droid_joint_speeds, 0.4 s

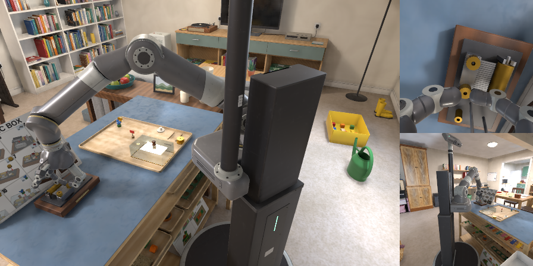R joints -63 50 4 76 -21 64 3, 337 602 874, 0 0 -100, 67 74 0, 10, tips 0 -19 157, 30 115 165, 0 15 159, -30 112 168. Torso joints 747. Base. Camera -539 561 1566, 72 -45 -54, -53 -85 0

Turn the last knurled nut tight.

[-0.18, -0.01, -0.28, 0.01, 0.26, -0.01, 1.16, 1.00, 0.000, -0.010, 0.004, 0.000, 0.009, -0.007, 0.000, 0.015, 0.006, 0.000, -0.007, 0.005, 0.000, 0.000, 0.000, 0.000]
